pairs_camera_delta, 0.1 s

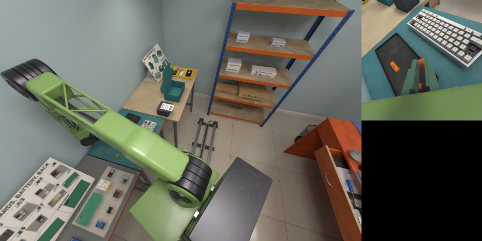R -470 101 1089, 61 -3 79, 61 65 -45, 14. Base. Camera 992, 0 -62 -78

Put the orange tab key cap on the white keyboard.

position x=+18 y=+13 z=-8 rotation rx=-1.5 ry=+9.0 rz=+17.8 grip=-5 | base forward=+0 left=+0 turn_left=+0.0
